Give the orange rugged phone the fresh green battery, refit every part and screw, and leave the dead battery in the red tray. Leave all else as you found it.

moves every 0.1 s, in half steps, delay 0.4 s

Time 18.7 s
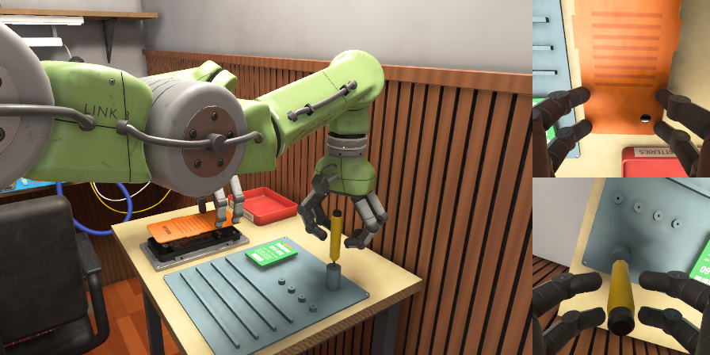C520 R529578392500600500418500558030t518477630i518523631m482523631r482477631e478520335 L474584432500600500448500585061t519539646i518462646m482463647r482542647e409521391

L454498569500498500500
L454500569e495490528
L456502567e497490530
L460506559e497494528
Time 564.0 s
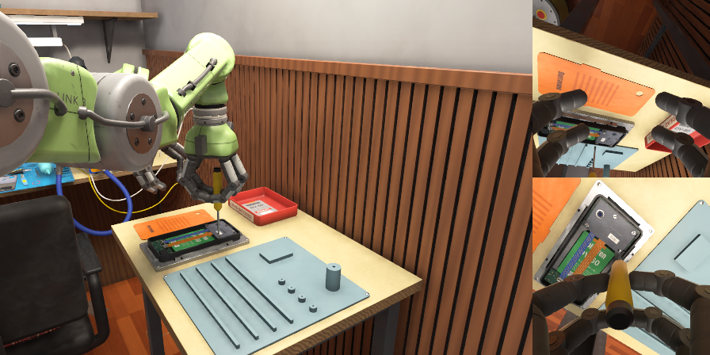C520 R474572421500600499596500471011t518486630i518513631m482506630r482494630e457519346 L443581466534590474561500579060t518538638i518462639m482461639r482538639e395533410

R500498502i502486492
Ri502486492
Ri502486492
Ri502486492
Ri502486492
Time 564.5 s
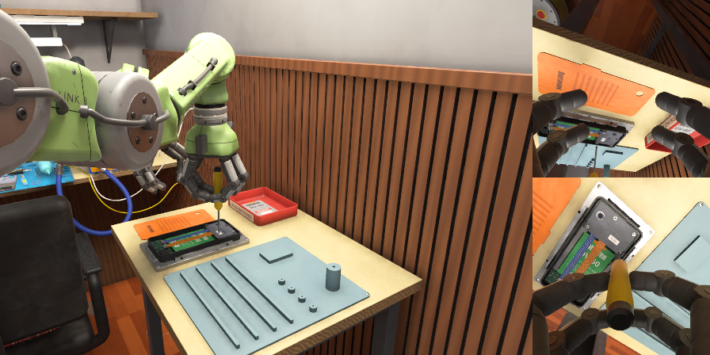C520 R474572422500600500596500471011t518486630i518513631m482506630r482494630e457519347 L443581466534590474561500579060t518538638i518462639m482461639r482538639e395533410

Ri502486492
Ri502486492
Ri502486492
Ri502486492
Ri502486492
Ri502486492
Ri502486492
R500500496i502486492
R500504494i502486492
R500506494i502486492
R500504496502500500500i502486492
R500504498i502486492
R500504498i502486492
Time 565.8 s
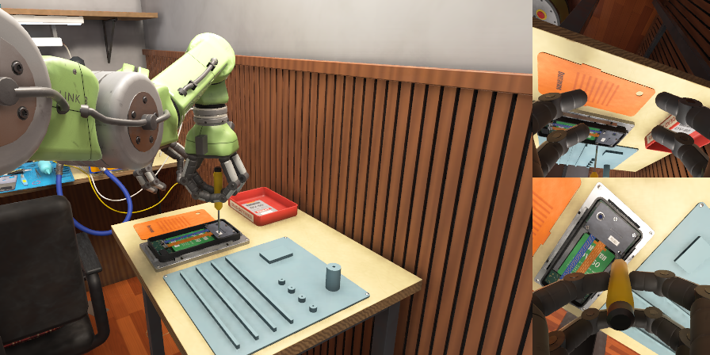C520 R474572422500600500596500471011t519486630i518513631m482506630r482494630e457519347 L443581466534590474561500579060t518538638i518462639m482461639r482538639e395533410

Ri502486492
Ri502486492
Ri502486492
Ri502486492
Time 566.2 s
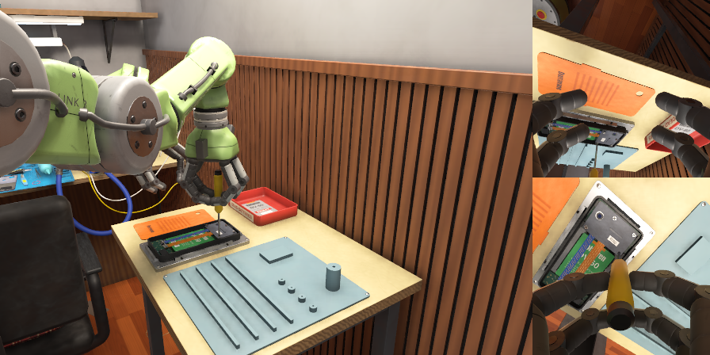C520 R474574421500600500596500471011t519486630i518513631m482506630r482494630e457520346 L443581466534590474561500579060t518538638i518462639m482461639r482538639e395533410

R498500496500502500500i502486492
R494500496500524500500i502486492
R488500498500550500500i502486492
R484500502500580500500i502486492
R484500508500604500500i502486492
R486500512500616500500i502486492
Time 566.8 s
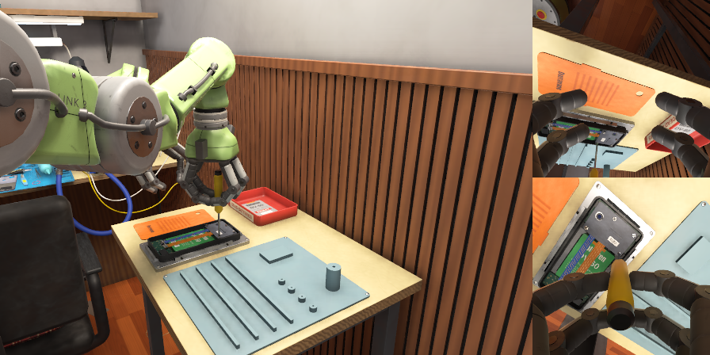C520 R474574421500600500593500465011t519486630i518513631m482506630r482494630e456520346 L443581466534590474561500579060t518538638i518462639m482461639r482538639e395533410

R488500514500618500500i502486492
R492500514500618502500i502486492
R496500516500618502500i502486492
R502500516500618500500i502486492
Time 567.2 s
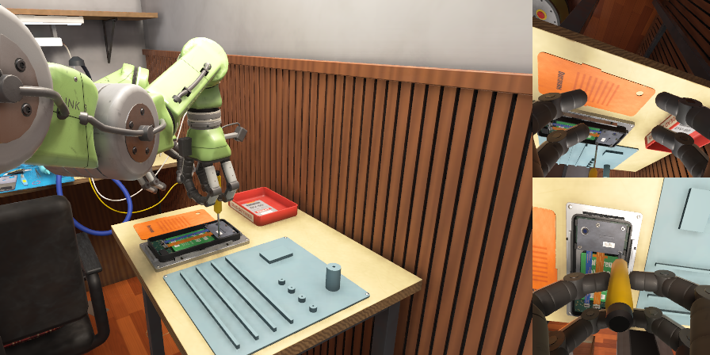C520 R471574423501600500549500413011t519486630i518513631m482506630r482494630e455522348 L443581466534590474561500579060t518538638i518462639m482461639r482538639e395533410

R506500516500618500500i502486492
R508500514502618500500i502486492
R512500512500618500500i502486492
R516500508500616500500i502486493
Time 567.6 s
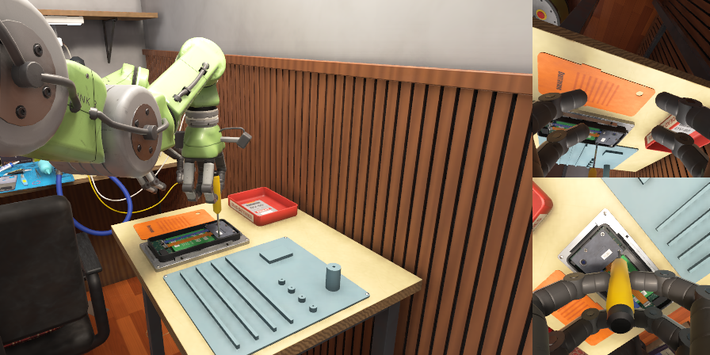C520 R470574427500600500475500403011t519486630i518513631m482506630r482494630e455523351 L443581466534590474561500579060t518538638i518462639m482461639r482538639e396533410

R518500504500618500500i502486493
R518500500502618500500i502486492
R520500497502618500500t500508496i502486492
R520500493500618500500i502486492
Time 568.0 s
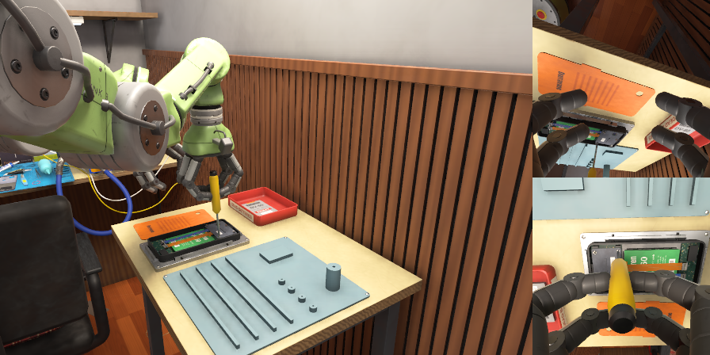C520 R472574430500600499410500456011t519486630i518513631m482506630r482494630e456522355 L443581466534590474561500579060t518538638i518462639m482461639r482538639e395533410

R518500490500618500500i502486492
R514500486500618500500i502486492
R512500482500618500500i502486492
R509500478500618500500i502486492
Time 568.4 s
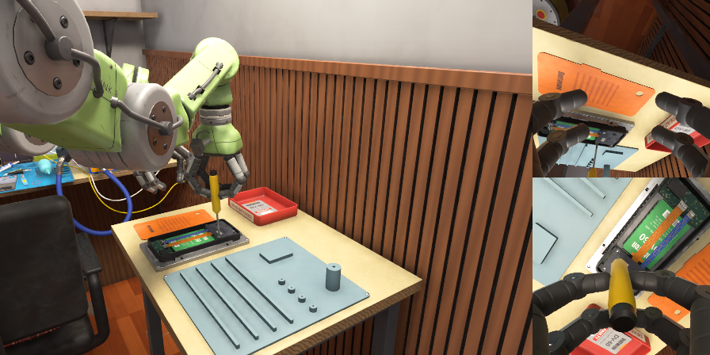C520 R476574431500600500408500540011t519486630i518513631m482506630r482494630e458523356 L443581466534590474561500579060t518538638i518462639m482461639r482538639e395533410

R505500478500614500500i502486492
R503500480500598500500i502486492
R500498484500574500500i502486492
R500496490i502486492
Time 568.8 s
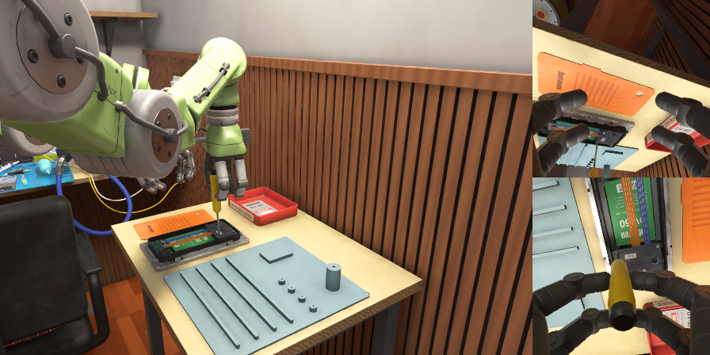C520 R479574428500600500471500596011t519486630i518513631m482506630r482494630e460524355 L443581466534590474561500579060t518538638i518462639m482461639r482538639e395533410

R500494498500500500500i502486492
R500492500500488500500i502486492
R498492500500490500500i502486492
R498494500502474500500i502486492
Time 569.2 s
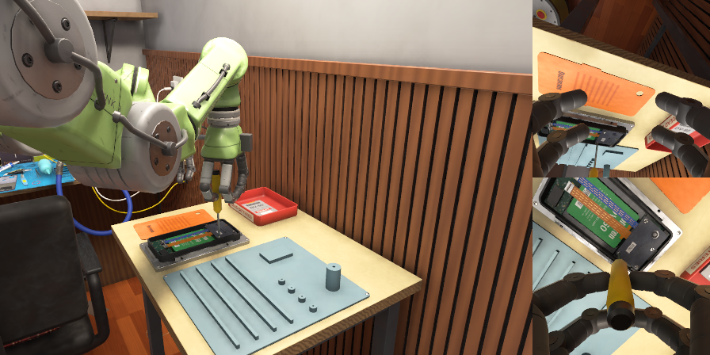C520 R479574425499600500534500594011t519486630i518513631m482506630r482494630e460527352 L443581466534590474561500579060t518538638i518462639m482461639r482538639e395533410

R500494504502450500500i502486492
R498496510500420500500i502486492
R494498514500398500500i502486492
R490498514500388500500i502486492
